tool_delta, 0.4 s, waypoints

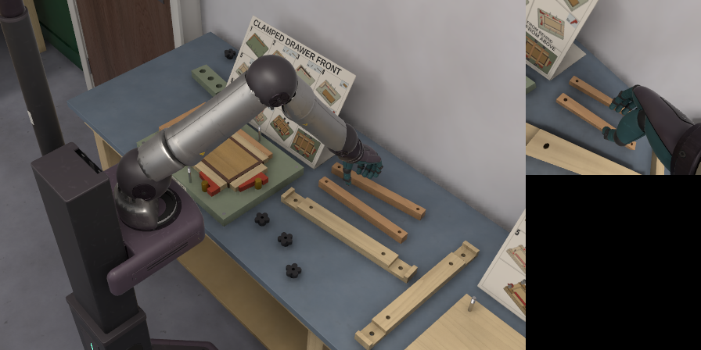R 237 1310 1294, -3 100 -3, 68 5 73, 39, tips 16 21 124, 21 73 125, 4 76 125, -13 78 122, -28 80 109. Base. Camera 1440, 0 71 70, 100 0 0

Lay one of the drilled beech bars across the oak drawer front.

R473516574495500499507t500495500i500504500m500501500r500500500l501500500 B500500500
